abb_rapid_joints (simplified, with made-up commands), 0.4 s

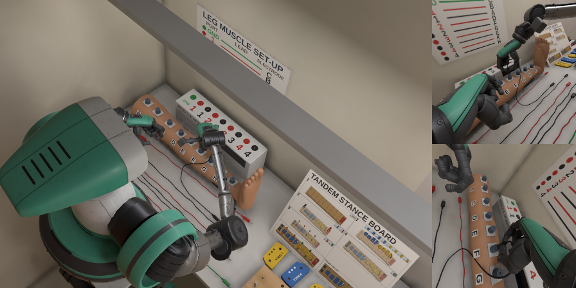R joints 46 7 -62 78 42 -55 1, 487 135 976, 4 6 -100, 57 82 8, 1, tips 17 34 107, 19 55 110, 6 45 63, -10 43 56, -22 42 51. L joints -24 23 21 120 75 -66 -24, 351 243 998, 5 -51 -86, -91 33 -24, 12, tips 18 -28 107, 17 -66 108, 6 -44 74, -10 -40 66, -21 -39 59. Torso joints 418. Base. Camera -256 -584 2420, 44 38 -81, 71 -70 6
T_ROB_R: MoveAbsJ [46.1,7.3,-61.6,77.7,41.6,-54.9,1.5], v10, fine, tool0;
T_ROB_R: g_MoveTo 0.8;
T_ROB_R: Set_thumb [17.1,33.9,107.2];
T_ROB_R: Set_index [18.5,54.6,110.0];
T_ROB_R: Set_middle [6.5,44.8,62.9];
T_ROB_R: Set_ring [-9.8,43.3,55.7];
T_ROB_R: Set_little [-22.1,42.2,50.6];
T_ROB_L: MoveAbsJ [-23.7,23.2,20.9,120.3,75.2,-65.8,-23.8], v10, fine, tool0;
T_ROB_L: g_MoveTo 11.8;
T_ROB_L: Set_thumb [17.7,-28.1,106.6];
T_ROB_L: Set_index [17.5,-65.8,108.0];
T_ROB_L: Set_middle [6.5,-43.9,73.7];
T_ROB_L: Set_ring [-10.2,-40.0,65.9];
T_ROB_L: Set_little [-21.1,-39.1,59.3];
Set_torso [417.6];
Set_base [0.0,0.0,0.0];

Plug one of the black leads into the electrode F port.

T_ROB_R: MoveAbsJ [45.7,7.2,-61.9,76.9,41.5,-54.2,1.1], v20, fine, tool0;
T_ROB_R: g_MoveTo 0.5;
T_ROB_R: Set_thumb [20.5,58.1,90.8];
T_ROB_R: Set_index [24.8,29.8,89.4];
T_ROB_R: Set_middle [6.4,45.0,62.2];
T_ROB_R: Set_ring [-10.1,43.3,55.9];
T_ROB_R: Set_little [-21.7,42.3,50.5];
T_ROB_L: MoveAbsJ [-23.6,23.2,20.9,120.2,75.2,-65.8,-23.8], v10, fine, tool0;
T_ROB_L: Set_thumb [16.9,-28.5,106.9];
T_ROB_L: Set_index [17.8,-65.2,107.7];
T_ROB_L: Set_middle [6.5,-44.0,73.0];
T_ROB_L: Set_ring [-10.2,-40.0,66.1];
T_ROB_L: Set_little [-21.5,-39.2,59.2];
Set_base [-0.1,0.0,0.0];
